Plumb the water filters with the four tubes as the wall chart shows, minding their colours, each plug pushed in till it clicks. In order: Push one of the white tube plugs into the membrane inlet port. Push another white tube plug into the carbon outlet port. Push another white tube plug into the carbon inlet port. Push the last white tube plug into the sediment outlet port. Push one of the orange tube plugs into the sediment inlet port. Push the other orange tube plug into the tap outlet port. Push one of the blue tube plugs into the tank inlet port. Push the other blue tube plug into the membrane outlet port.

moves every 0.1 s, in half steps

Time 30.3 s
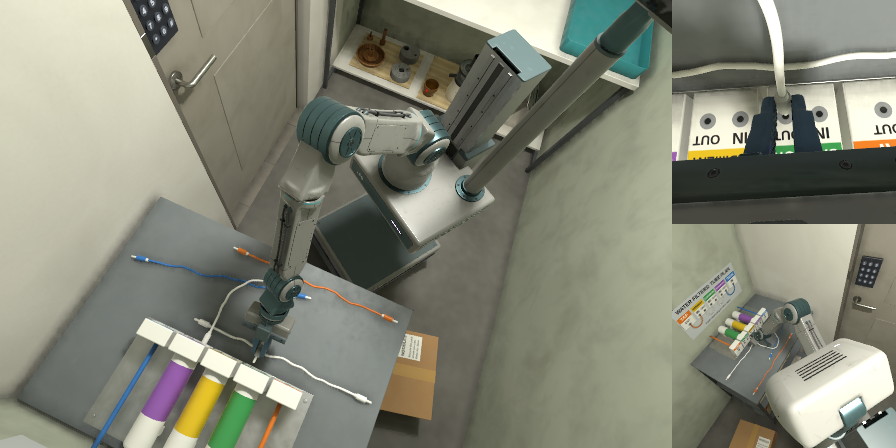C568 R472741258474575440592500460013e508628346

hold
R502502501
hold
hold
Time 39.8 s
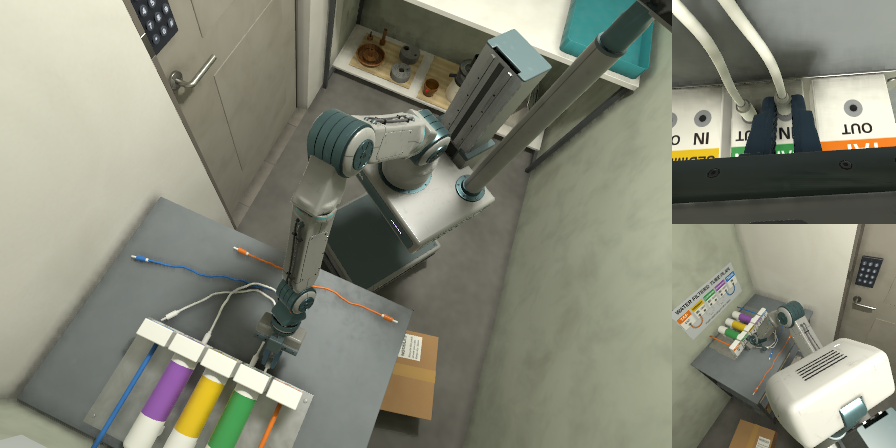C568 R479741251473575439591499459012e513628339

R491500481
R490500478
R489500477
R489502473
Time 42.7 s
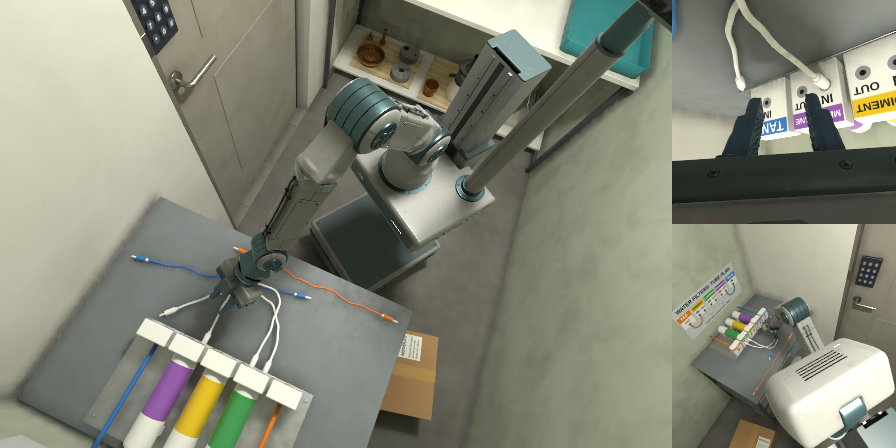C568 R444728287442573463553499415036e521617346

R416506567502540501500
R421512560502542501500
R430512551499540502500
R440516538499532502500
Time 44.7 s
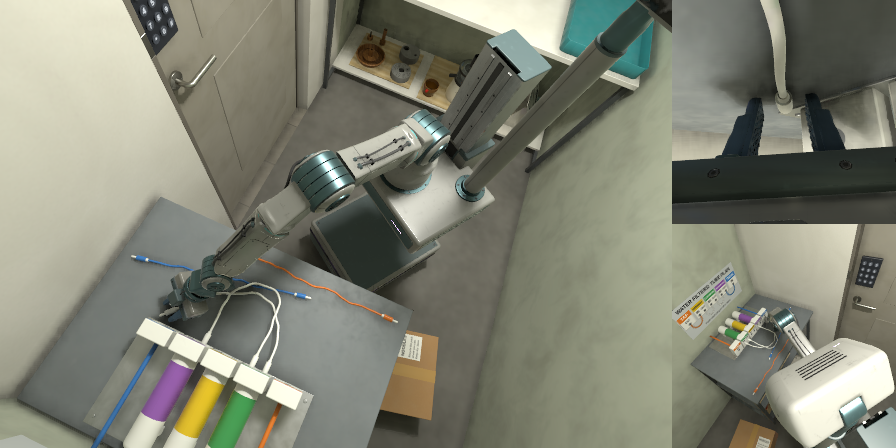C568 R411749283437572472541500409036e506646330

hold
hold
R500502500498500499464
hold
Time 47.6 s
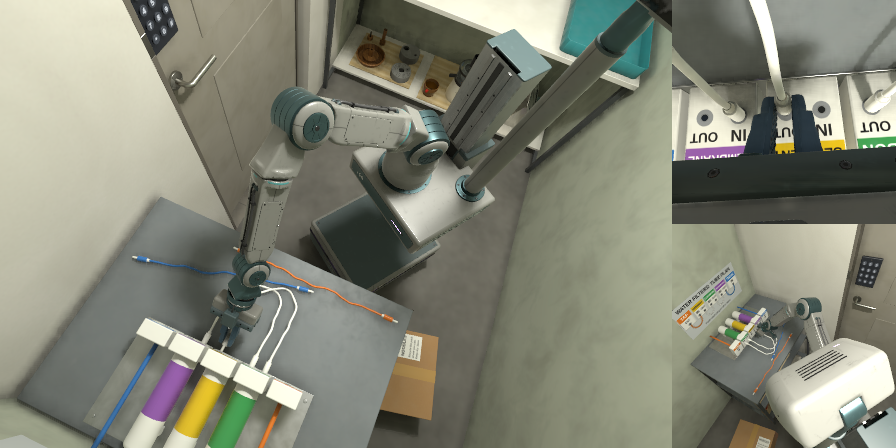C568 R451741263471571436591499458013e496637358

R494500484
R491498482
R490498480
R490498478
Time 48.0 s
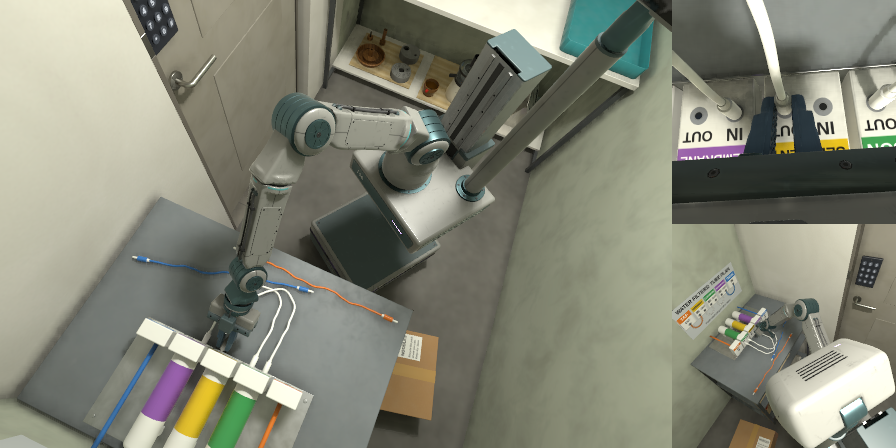C568 R450741261472572436591499458013e496638356

R488498474
hold
R492498485
R498498495
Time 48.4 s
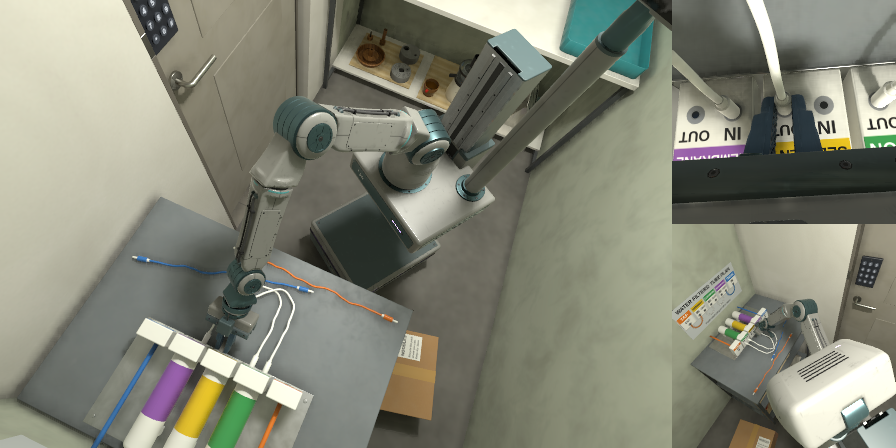C568 R450741260472572437591499458013e497638354

R502498505
R504498506
R503498508
hold
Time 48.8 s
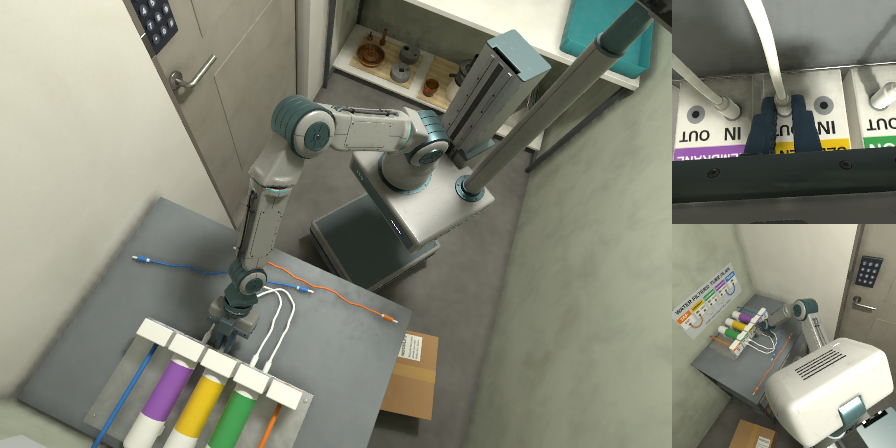C568 R450741260471571436591500458013e496638355

hold
R501498503
R500498500500500500514
hold
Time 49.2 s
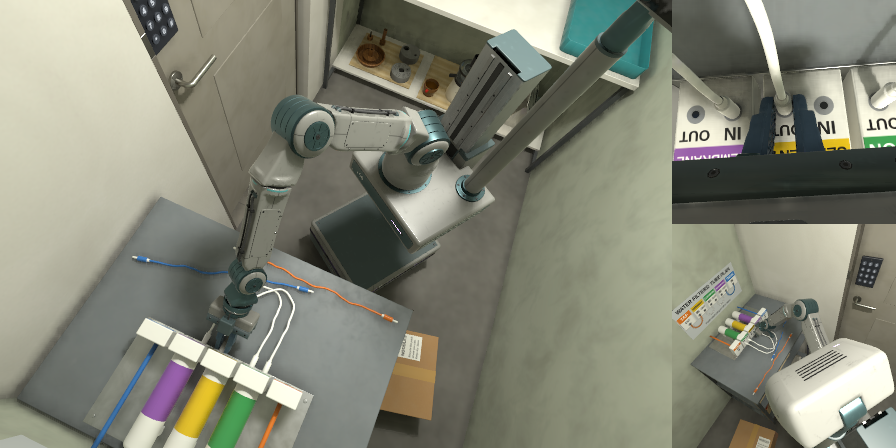C568 R450741260471571436591499458027e496638355

hold
R501500498
R504498502
R511478525500502500500
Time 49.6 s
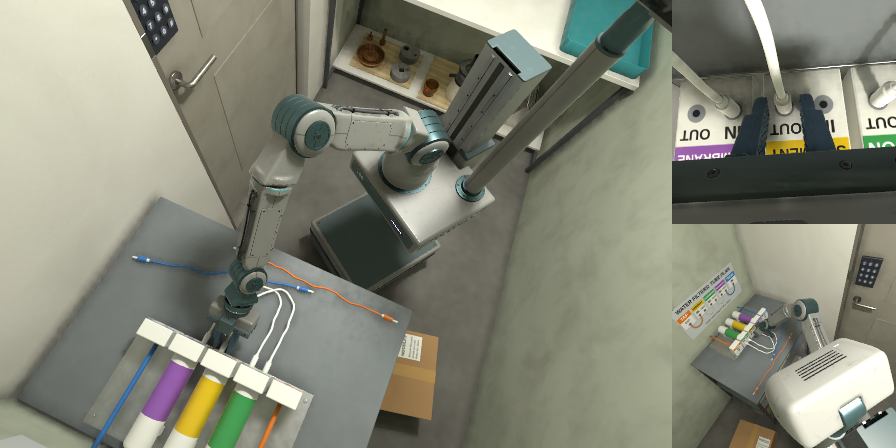C568 R450740261471571436591499458027e496638355

R519458549500508500500
R524454566495524502500e535438534
R524468571491540505500e544438518
R522480572493550506500e551444495
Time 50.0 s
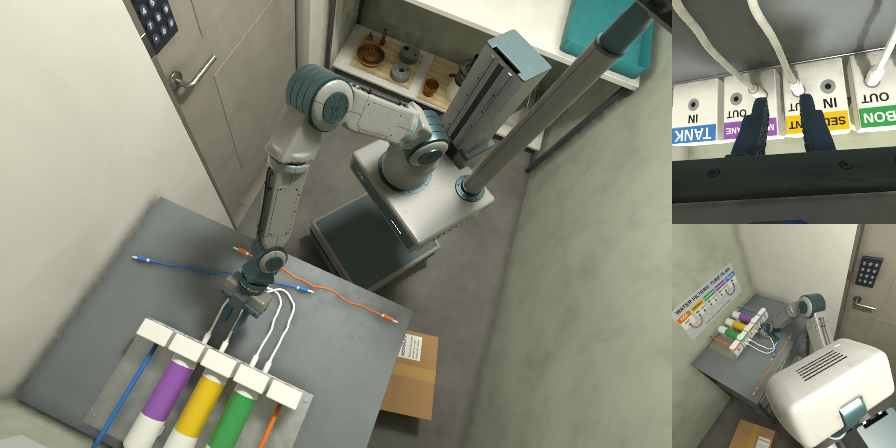C568 R455732275456568441579499439027e503626362

R522486572493552506503e551452480
R521492574496554505500e548462474
R518496575498554504503e544472472
R517500576499556502500
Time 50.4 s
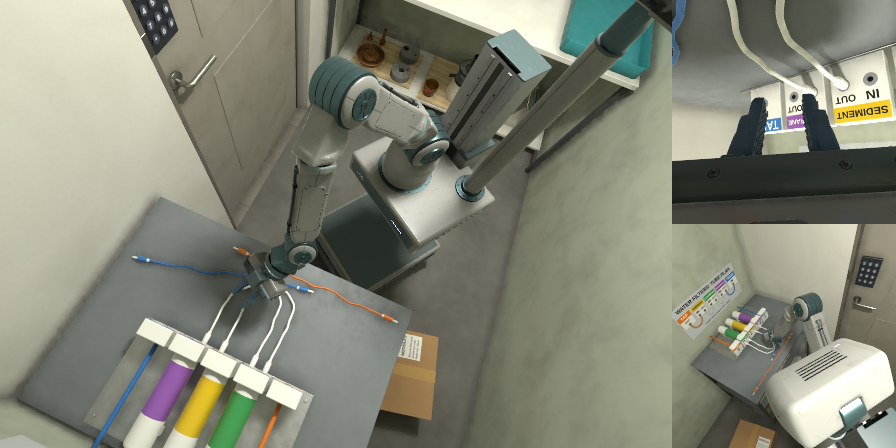C568 R459730291434565462550499413031e513617358

R517502576500556500503
R515504576501556498500
R515508573502554496500
R513510568502554492500
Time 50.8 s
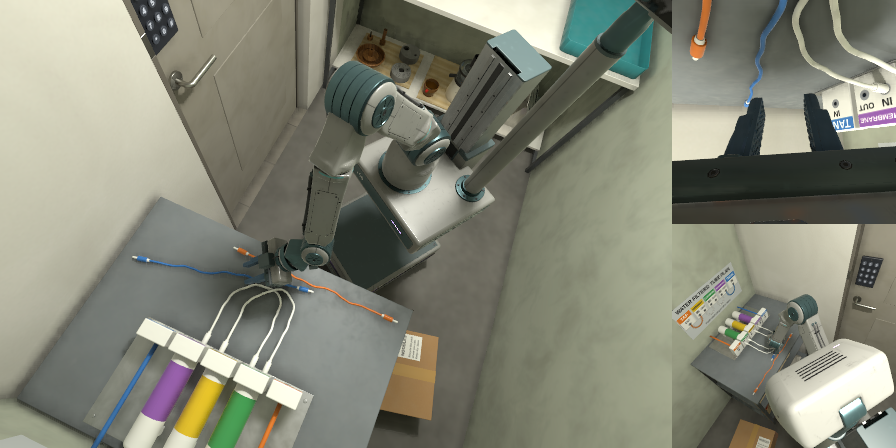C568 R462731307426566491511500401034e519614353

R511512562501554489500
R506512558501554489500e494506493
R503514550499552488503
R499520546497546488500
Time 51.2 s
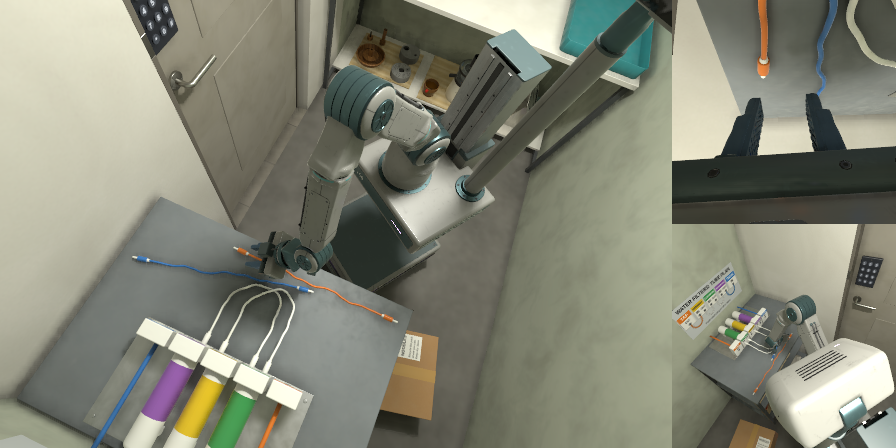C568 R463734319434572519473500404037e519615351

R494522541496538489500
R493514525498522495500
hold
hold
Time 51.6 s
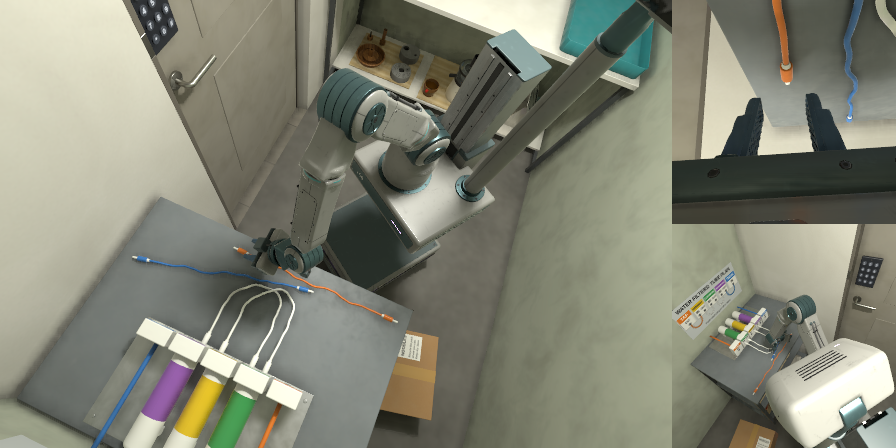C568 R462736323439575527460500408037e516617351

R501500498
hold
hold
R485520504
R470540508500502500500
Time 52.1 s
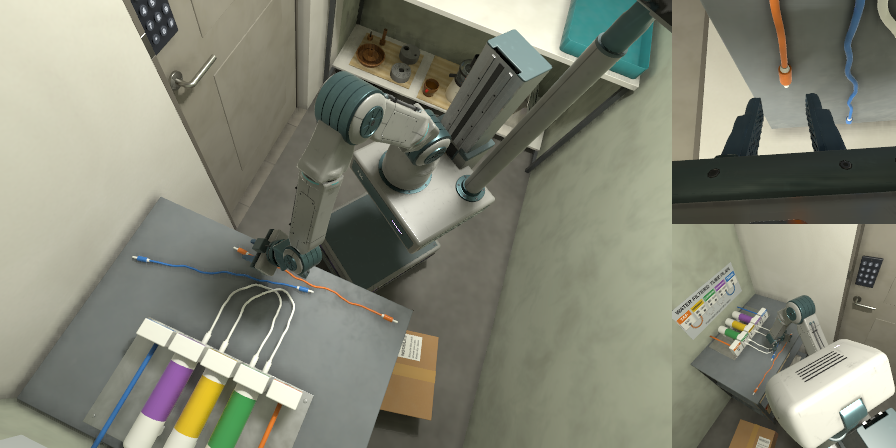C568 R460739324439575527460500408037e515619351

R466548511
R472544509
R481538509498500499500
R484528506
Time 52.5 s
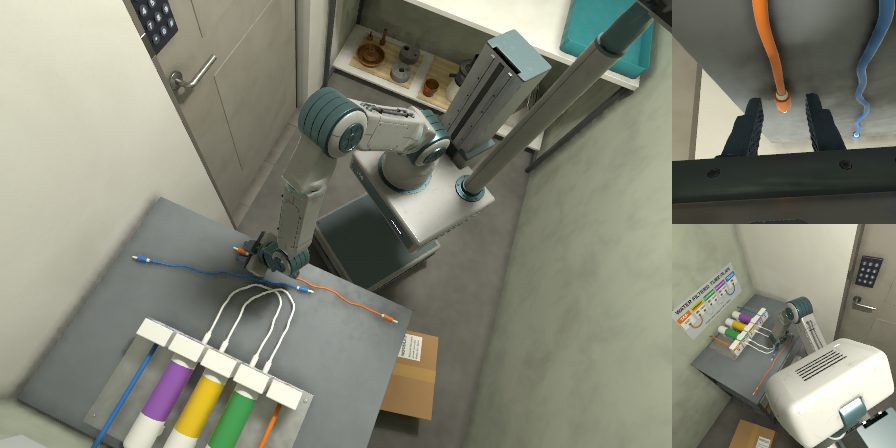C568 R455748325440575527459500409037e509626349

R491514505
hold
R499504502
R499504502500500500463
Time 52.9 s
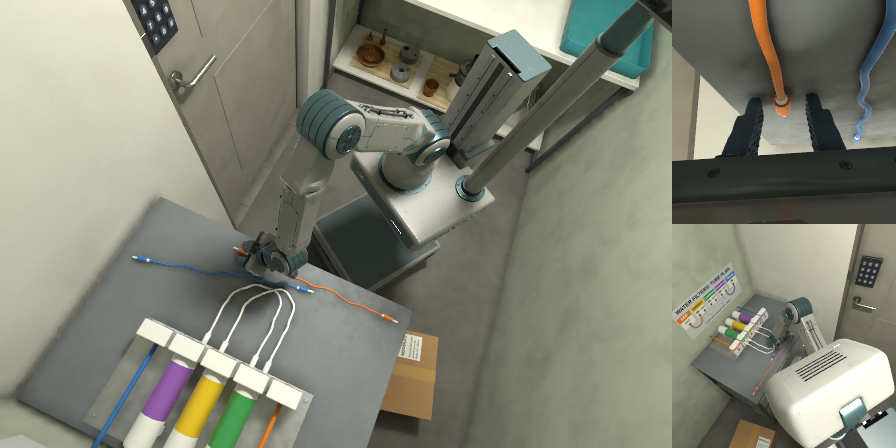C568 R454749326440575527459500409037e508627348

hold
hold
hold
hold
hold
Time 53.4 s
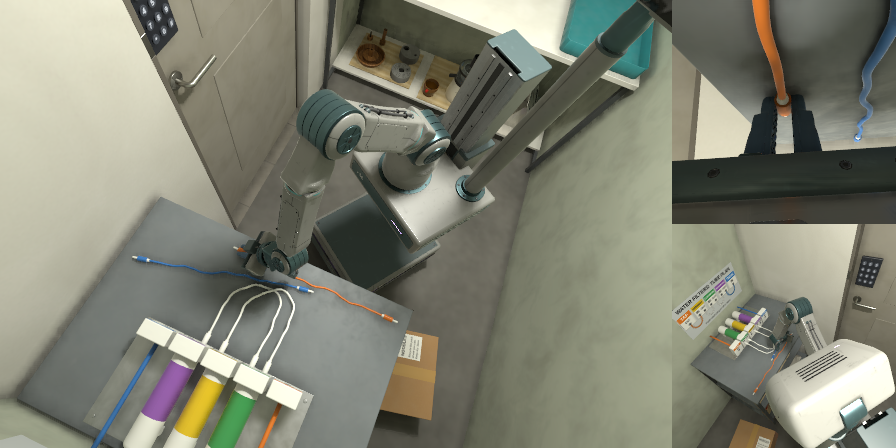C568 R454749326440575527459500409012e508627348

R500476487500494500500
R502450472500484500500
R507446461500470500500
R509460453500458500500
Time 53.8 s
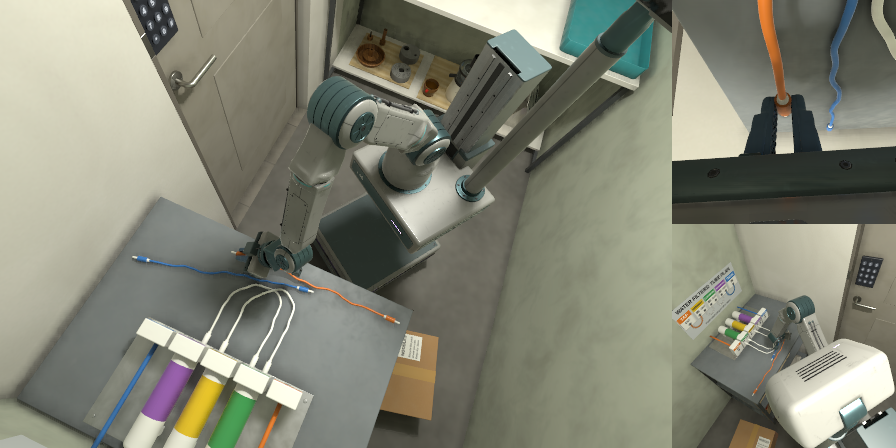C568 R455740320436575517475500403012e512621350

R508472444500450500500
R510476441500448500500e513480519
R510480436500450500500
R509486434500450500500
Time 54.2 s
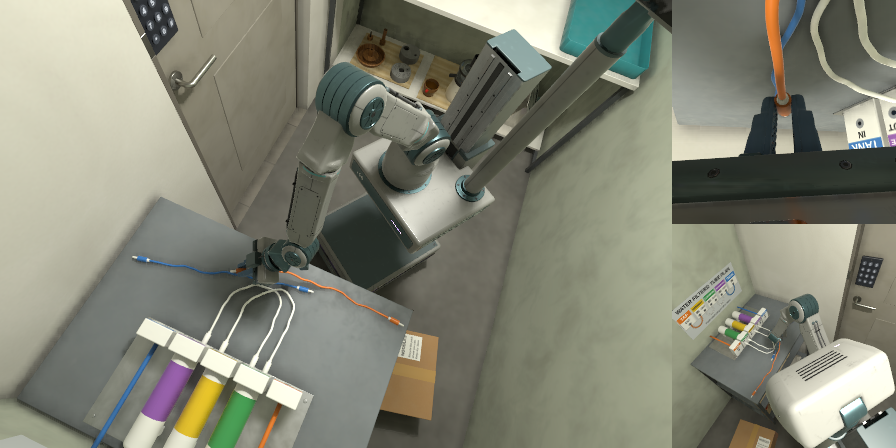C568 R457736306434575492512500401012e516617354

R510490427500450500500
R510492427500450500500
R509496425500450500500
R509500425500450500500
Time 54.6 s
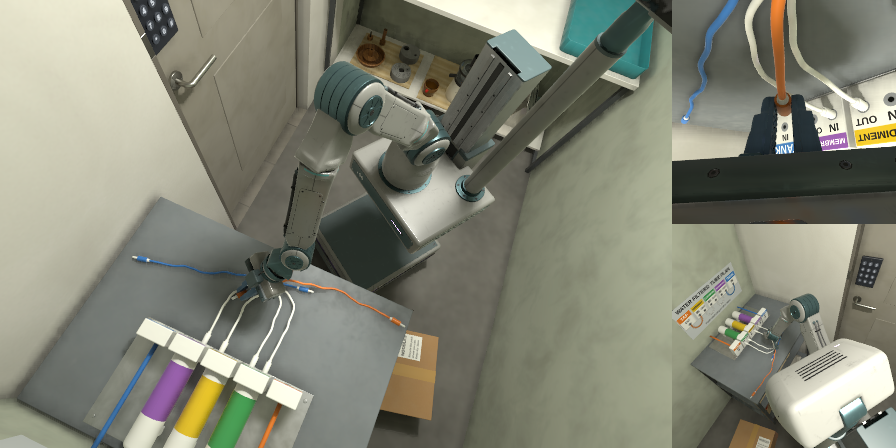C568 R460734290442575468548500412012e515617354

R508504426498450499500
R506506430498450499500
R503508433500450500500
R504512435500450500500
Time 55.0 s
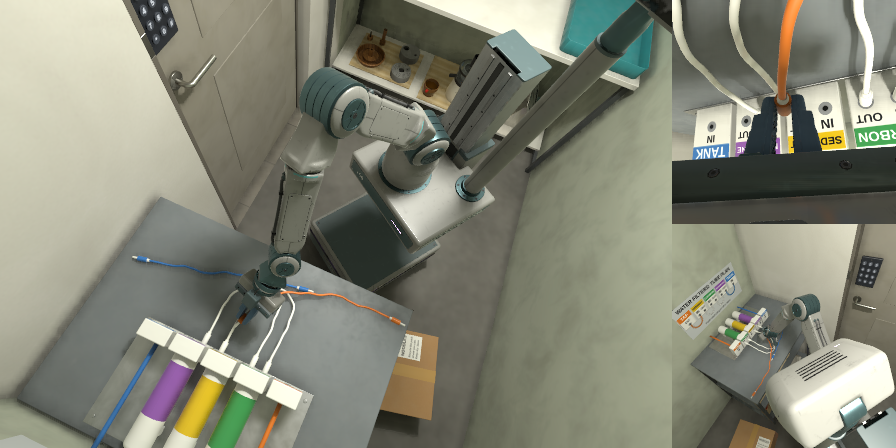C568 R461736275458575449577500436012e509622356

R501516441500452500500
R497518446497456501500
R495520454498470499500
R494518466498486499500
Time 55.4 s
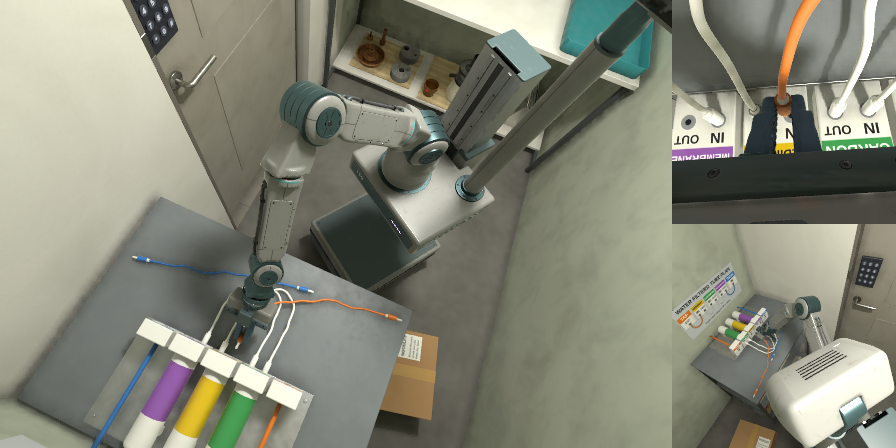C568 R461740264473575439591499459012e500631357

R498512481
R498504495
hold
hold
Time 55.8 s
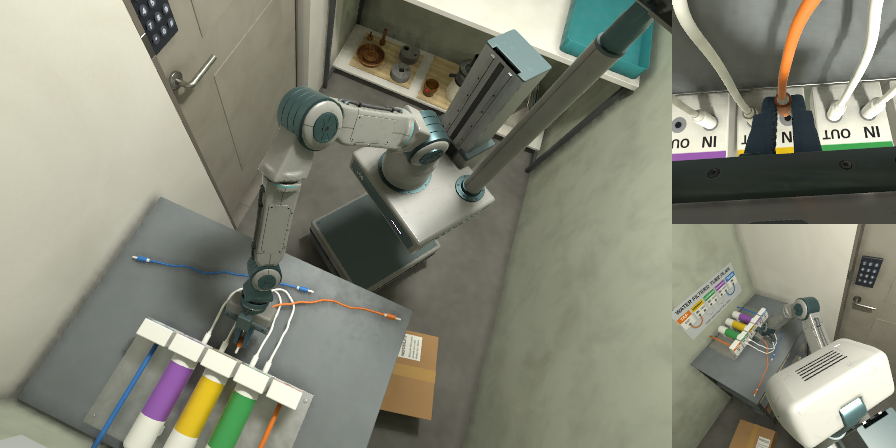C568 R461741263474574438592499460012e499633356

R499498493502500501500
R497496488502498501500
R496498485
R495500487
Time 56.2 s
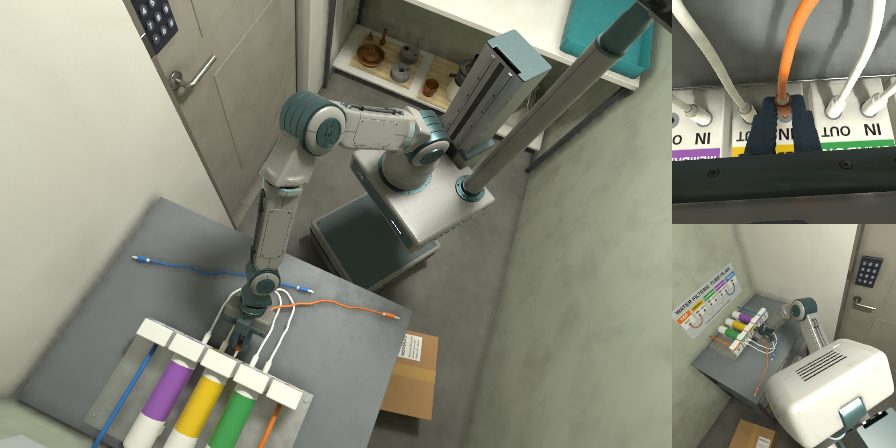C568 R460740260474575439592500461012e500633354

R493500488
R492498485
R491498482
R490498480
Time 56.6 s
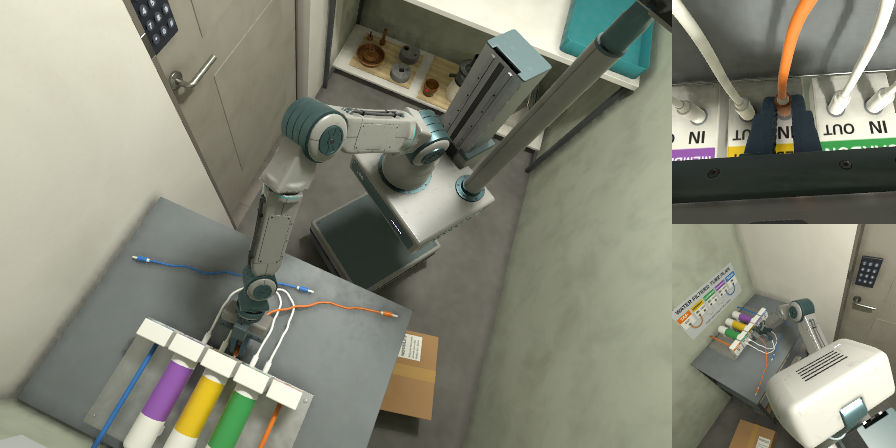C568 R459741258474575439592500461012e501634350

R490498478
R489498477
R489498477
R492498485
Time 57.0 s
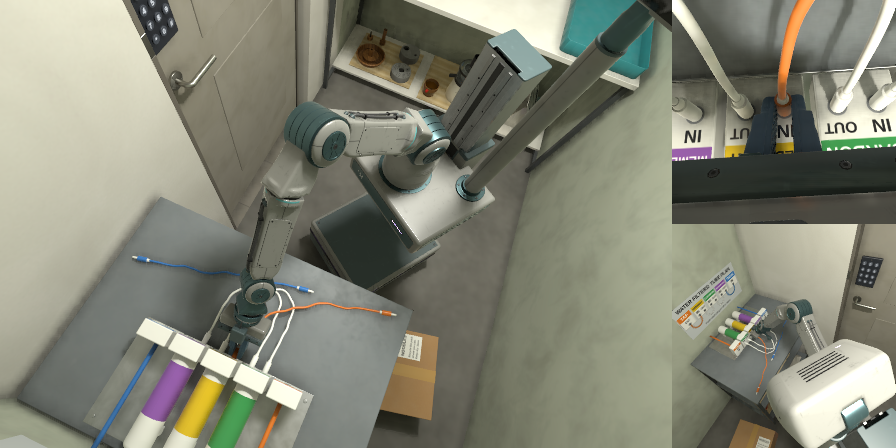C568 R458741256475576440592499461012e502635348

R497498496
R501498507
R503498508
R503498508
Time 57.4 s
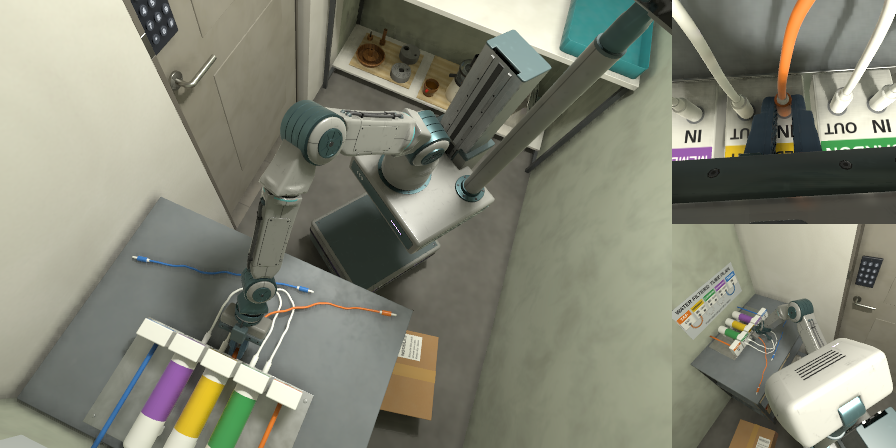C568 R458741256474574439592500461012e501635350

hold
hold
R501498503
R500500500500500500515
hold
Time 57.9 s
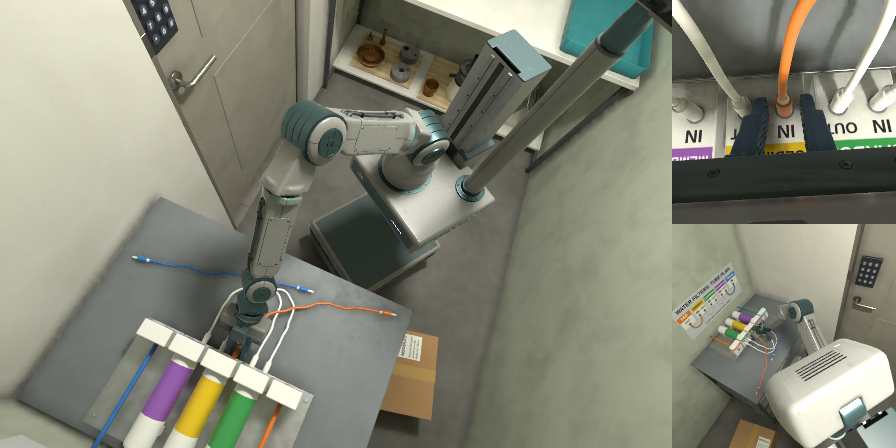C568 R458741256474574439592500460028e501635350

R501500498
hold
R505496503
R522476519502498501500
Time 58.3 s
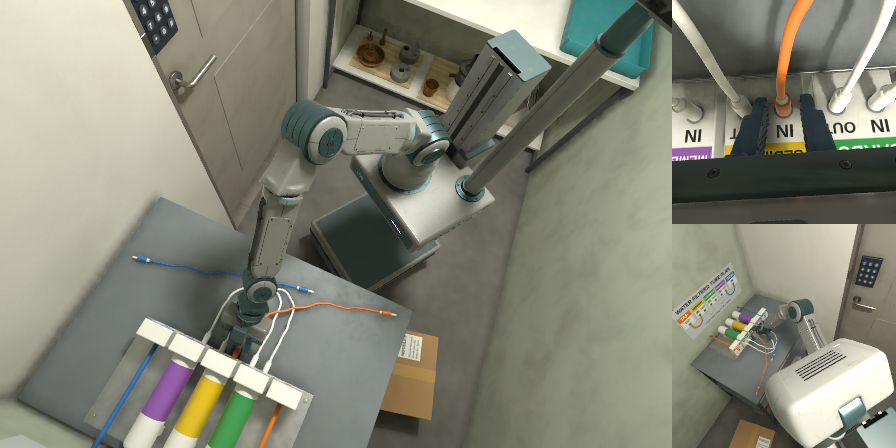C568 R459740257474575439592500461027e501635350

R541456535502492501500
R565456541501474498500
R579470539501456498500
R583482534503448499500
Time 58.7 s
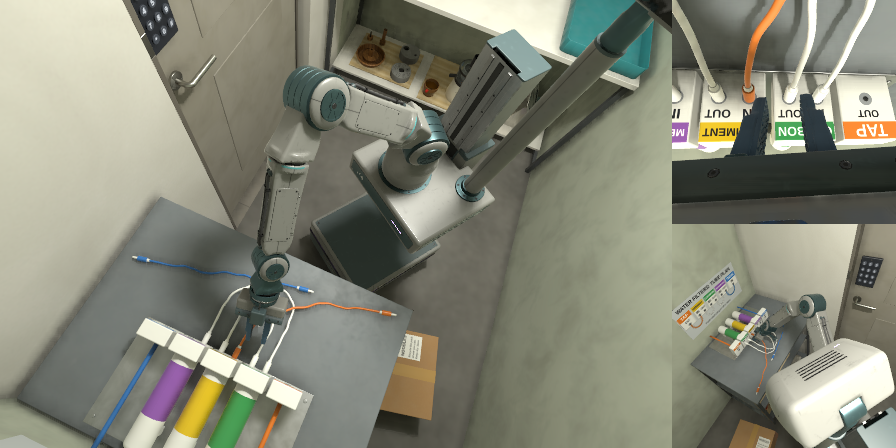C568 R473732266488575435598500482027e502627362

R589486531503444499500
R595492529501442498500e484506554
R597496530501442498503e487506542
R603498526501444498500e488508530
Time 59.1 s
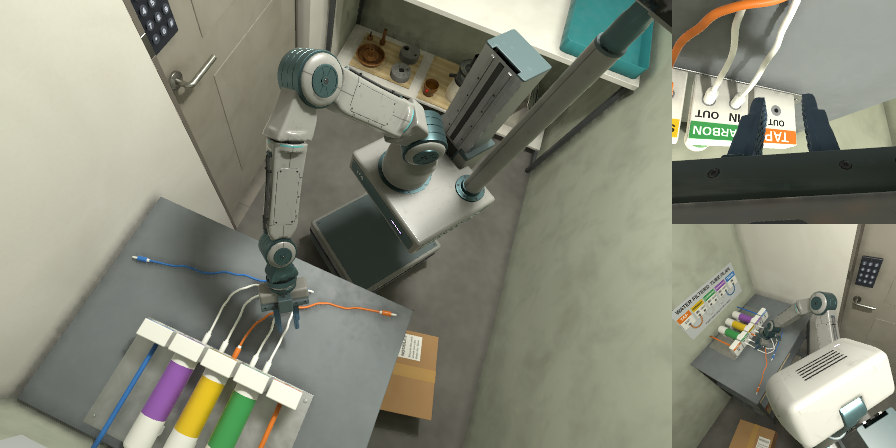C568 R491730271512575435598500519031e499627374

R607502526503444499500e491510520
R606504528503442499500e491512509
R605506525503442499504e492512498
R604508524501444498500e493512488
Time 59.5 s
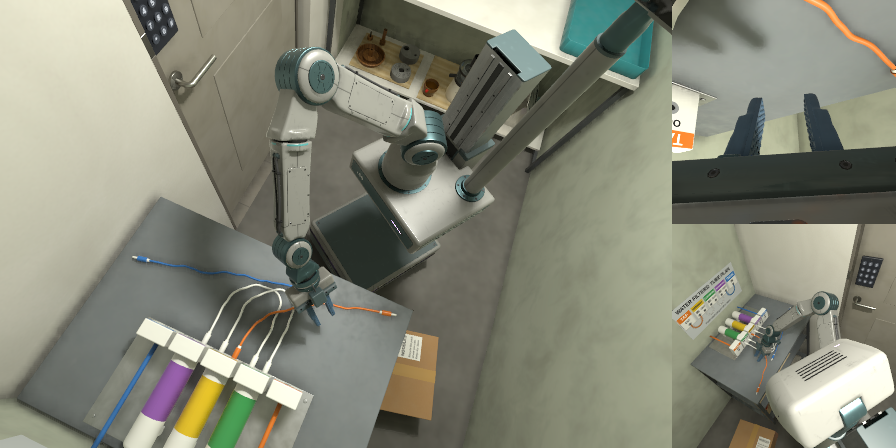C568 R516730278540576449579500561034e497629376

R601508520500444500500e492512479
R594508520502444501500
R587510516502444501500
R580512513502444501500
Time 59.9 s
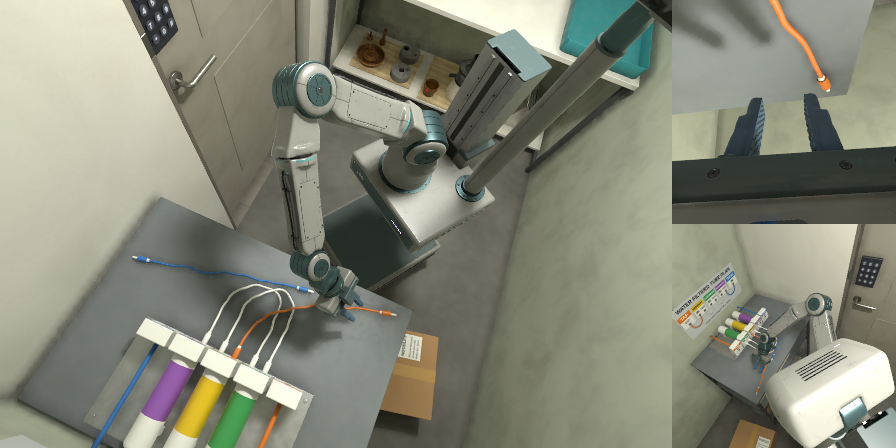C568 R536732282557576470547500588034e496631370

R574514512502446501500
R566516511501456498500
R557518507501468498500
R531512504500482500500
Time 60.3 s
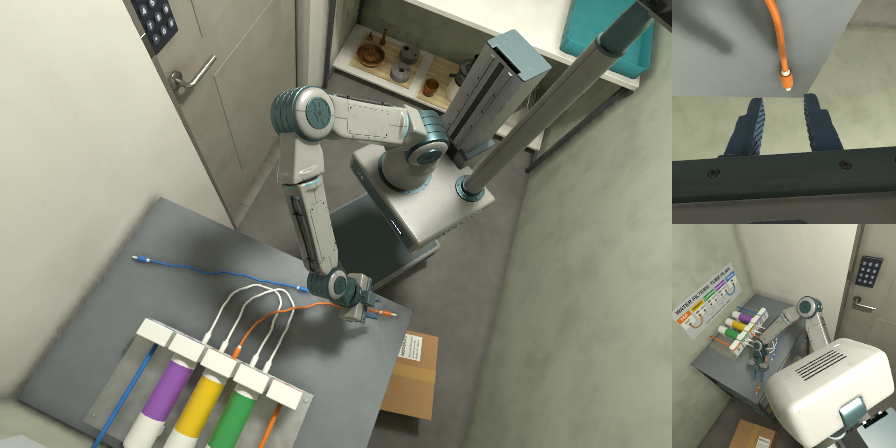C568 R549735284564576488519499598034e496636360

R511504501
hold
hold
R517518497
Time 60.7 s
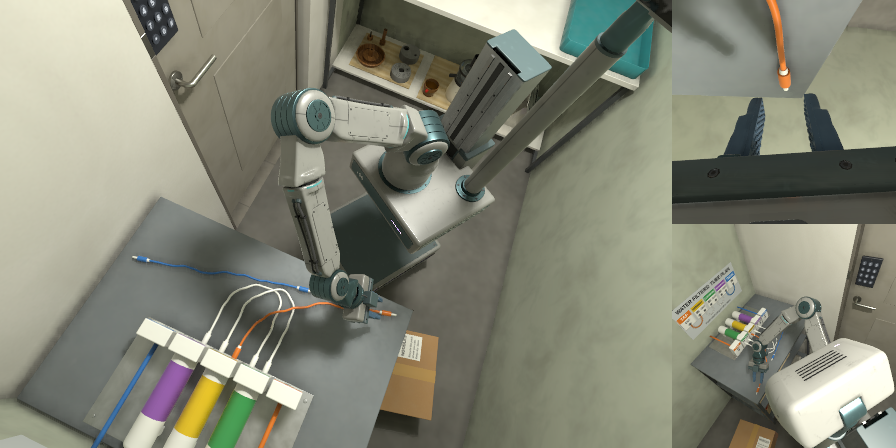C568 R550736284564576489518500598034e496636359

R533536496499500497500
R536544493
R531542495499500497500
R524534496
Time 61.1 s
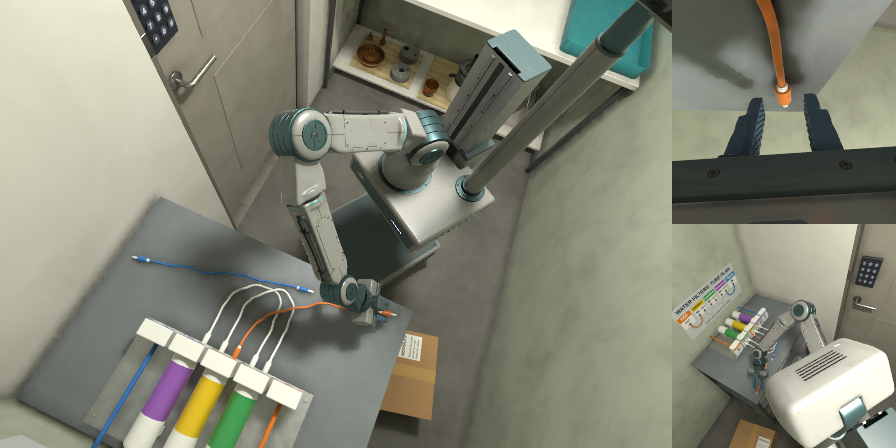C568 R557745284565575489518499598034e495642353

R514526498
R507514499
hold
hold
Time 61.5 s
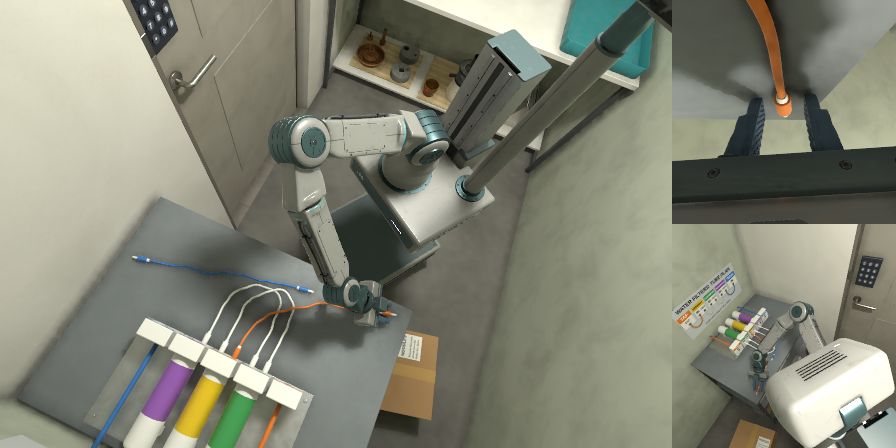C568 R559748283565575489518500598034e494645351

R500500500500500500466
hold
hold
hold
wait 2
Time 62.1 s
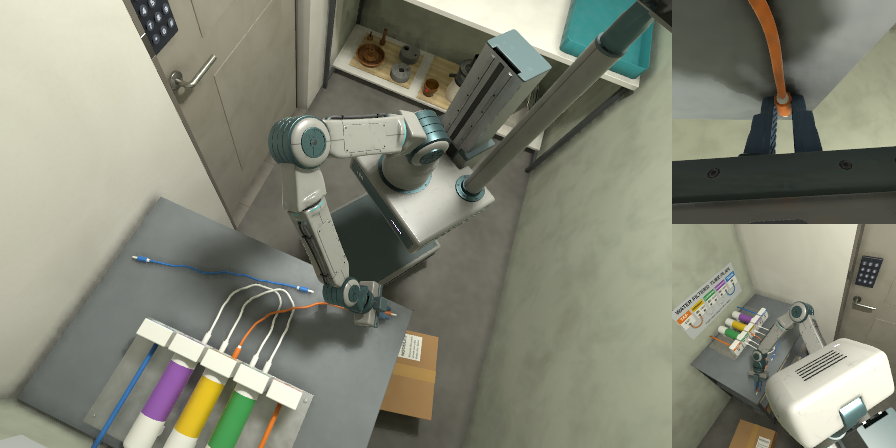C568 R559748283565575489518500598013e494645351

R487474494500508500500
R473450487500516500500
R461450484500530500500
R455464479500544500500
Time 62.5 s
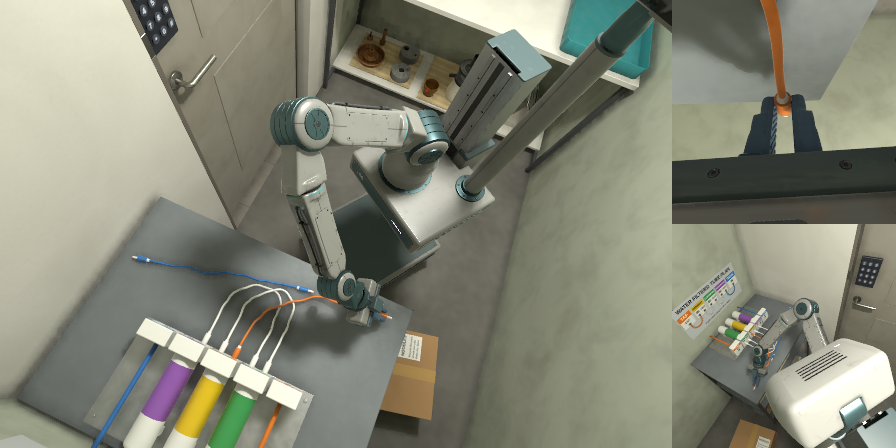C568 R552739280562575478534499594013e495639356

R449474476498550499500
R447478477498552499500
R441482475500552500500
R437486470500550500500
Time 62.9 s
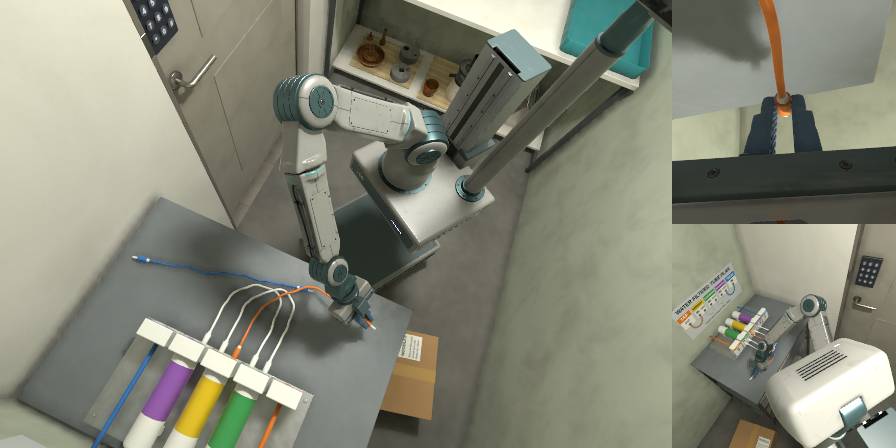C568 R540735274549575456567499574013e497633364

R434490467500550500500
R431492468499550502500
R431494468499550502500
R432496466499552502500
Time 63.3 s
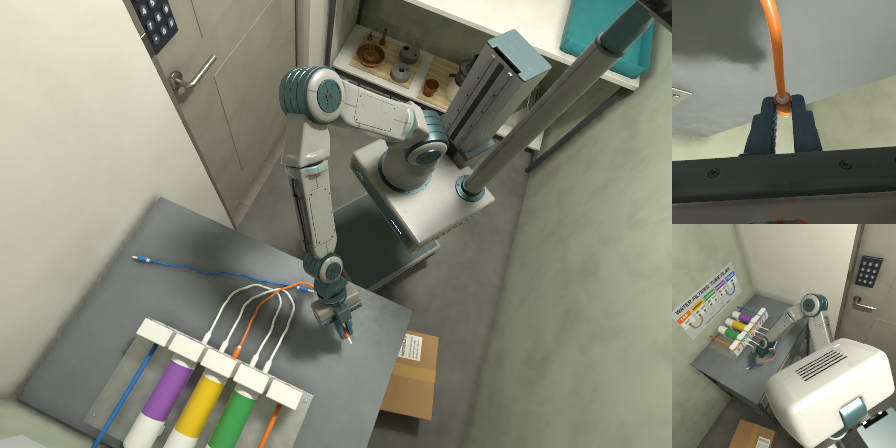C568 R525734267529576441590499544013e500628365

R432500466500552500500
R432502466500550500500
R435506465499550502500
R438506467499552502500
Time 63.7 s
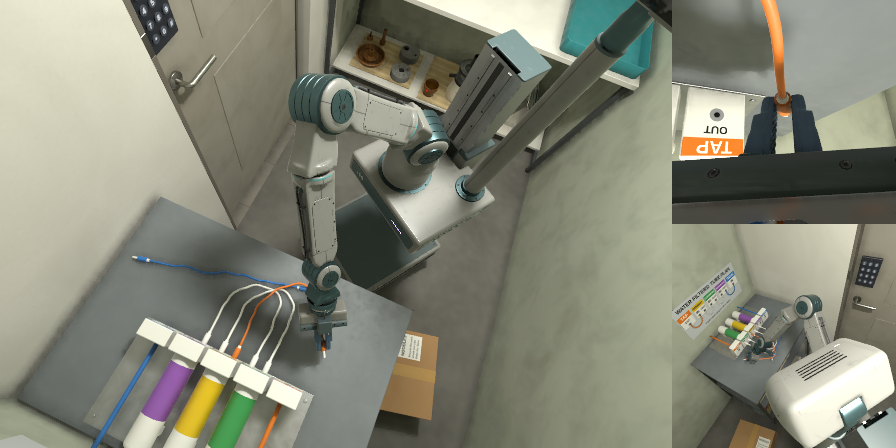C568 R511735259505576435600499507013e504625358

R443508467500552500500
R446510468500550500500e536496442
R451514468499548502500e538500438
R457516469499544502500e539504434
